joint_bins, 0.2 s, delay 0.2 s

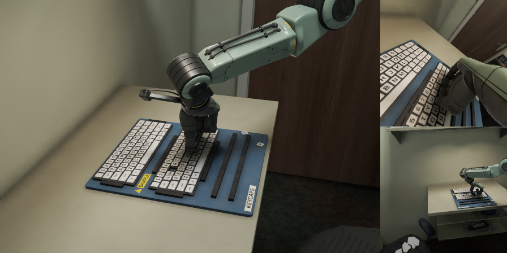R joints -63 43 34 -28 -103 132, 427 455 16, 0 0 -100, 37 -93 0, 2, tips 22 40 128, 24 70 130, 8 54 76, -13 52 68. Torso joints 728. Base. Camera -91 1157 537, 53 -70 -47, -80 -61 0

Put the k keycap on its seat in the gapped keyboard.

128 128 128 128 128 128 12 128 128 128 127 130 128 128 128 134 128 126 133 128 128 128 128
